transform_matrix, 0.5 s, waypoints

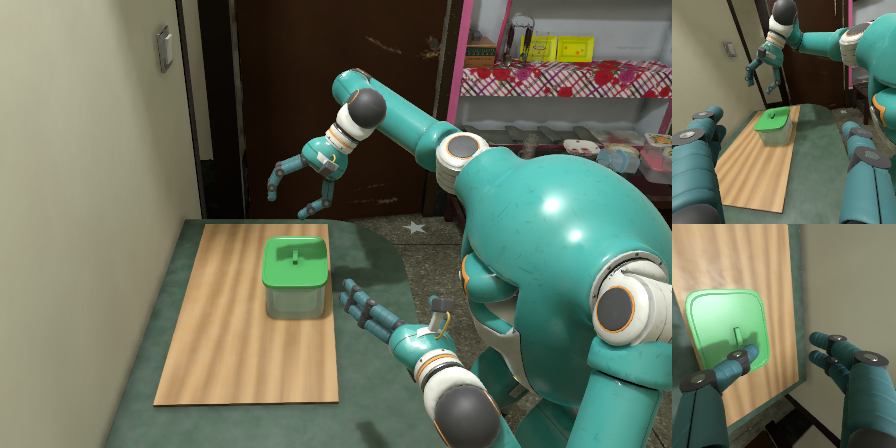R 447 -259 1043, 62 -7 -78, 75 -27 61, 55, tips 0 -37 146, 12 36 146, -12 36 147. L 376 77 1052, -6 -100 -7, -95 8 -30, 126, tips 0 75 145, 12 -74 147, -12 -74 147. Base. Camera 676 637 1578, -29 -79 -53, -94 33 3
right matrix: 0.252 0.746 0.617 0.447 0.961 -0.266 -0.070 -0.259 0.112 0.610 -0.784 1.043; gripper: 0.055; thumb: 0.000 -0.037 0.146; index: 0.012 0.036 0.146; middle: -0.012 0.036 0.147
left matrix: -0.303 -0.951 -0.062 0.376 -0.047 0.080 -0.996 0.077 0.952 -0.299 -0.069 1.052; gripper: 0.126; thumb: 0.000 0.075 0.145; index: 0.012 -0.074 0.147; middle: -0.012 -0.074 0.147
base: 0.000 0.000 0.000

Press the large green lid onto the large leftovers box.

right matrix: 0.241 0.695 0.677 0.450 0.962 -0.263 -0.073 -0.260 0.127 0.669 -0.732 1.047; gripper: 0.056; thumb: 0.000 -0.037 0.145; middle: -0.012 0.037 0.146
left matrix: -0.305 -0.950 -0.062 0.376 -0.047 0.080 -0.996 0.077 0.951 -0.301 -0.069 1.053
